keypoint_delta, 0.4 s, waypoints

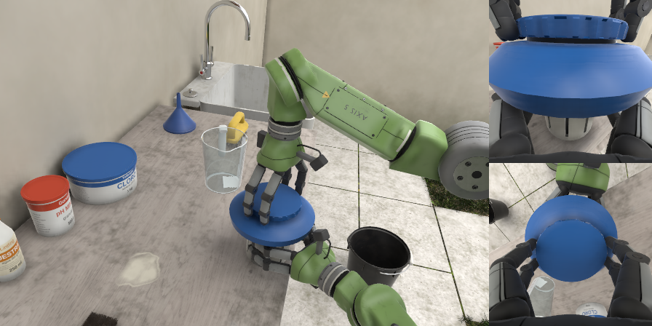R 89 456 584, 0 100 0, -63 0 -77, 102, tips 18 -58 147, 18 60 148, -18 63 147, -18 -61 147. L 91 541 579, -63 6 77, 77 0 63, 85, tips 18 50 146, 18 -51 147, -18 -51 147, -18 50 146. Camera 608, 3 54 84, 100 -6 0

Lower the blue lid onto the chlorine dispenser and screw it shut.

R500497500516500513486500486t500487500i500513500m500511500r500489500 L501500501484500489509500505t500456490i500565476m500565476r500438478
